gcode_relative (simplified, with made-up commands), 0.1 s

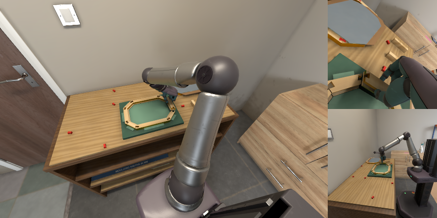R 484 -198 76, 0 0 -100, -20 -98 0, 9, tips 15 30 124, 15 63 125, 7 45 63, -10 43 56, -22 42 51. Base. Camera 11 113 603, 59 -34 -73, -49 -87 0

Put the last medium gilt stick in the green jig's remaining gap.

G91 G1 X0.0 Y-1.7 Z-0.7 A0.0 B0.0 C0.0 S0.0
